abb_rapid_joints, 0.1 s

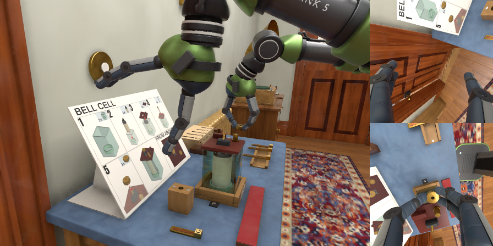R joints -30 17 80 -17 -64 -150, 563 29 189, -6 0 -100, -100 -6 6, 16, tips 0 -16 144, 12 15 146, -12 18 146. L joints 24 8 106 0 -109 0, 562 434 292, 65 29 -71, -64 -29 -71, 126, tips 0 75 145, 12 -74 147, -12 -74 147. Torso joints 816. Base. Camera 273 690 378, 58 -77 -26, -79 -61 1
T_ROB_R: MoveAbsJ [-30.1,16.9,79.9,-17.4,-64.2,-150.0], vmax, fine, tool0;
T_ROB_R: g_MoveTo 15.7;
T_ROB_R: Set_thumb [0.0,-16.2,144.4];
T_ROB_R: Set_index [11.5,15.5,145.8];
T_ROB_R: Set_middle [-11.5,17.9,145.9];
T_ROB_L: MoveAbsJ [23.9,7.8,106.3,0.2,-108.9,0.4], vmax, fine, tool0;
T_ROB_L: g_MoveTo 126.1;
T_ROB_L: Set_thumb [0.0,75.2,145.4];
T_ROB_L: Set_index [11.5,-74.1,146.5];
T_ROB_L: Set_middle [-11.5,-74.1,146.5];
Set_torso [816.0];
Set_base [0.0,0.0,0.0];

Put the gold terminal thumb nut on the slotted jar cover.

T_ROB_R: MoveAbsJ [-32.7,19.5,78.7,-16.7,-65.3,-151.5], vmax, fine, tool0;
T_ROB_R: g_MoveTo 0.5;
T_ROB_R: Set_thumb [0.0,-4.1,139.4];
T_ROB_R: Set_index [11.5,5.5,141.9];
T_ROB_R: Set_middle [-11.5,6.8,141.9];
T_ROB_L: MoveAbsJ [23.9,7.9,106.1,0.2,-108.8,0.4], vmax, fine, tool0;
Set_base [-0.3,0.0,0.0];
